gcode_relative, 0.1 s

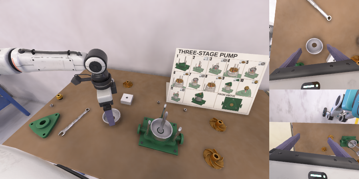R 284 -421 315, 0 0 -100, 0 100 0, 128. L 387 244 65, 0 0 -100, 80 60 0, 116. Base. Head 21 43. Camera 148 30 481, 69 26 -68, 36 -93 0

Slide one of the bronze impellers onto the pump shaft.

T1 G91 G1 X1.8 Y-1.9 Z-2.8 A1.0 B-0.1 C-0.7 S128.0
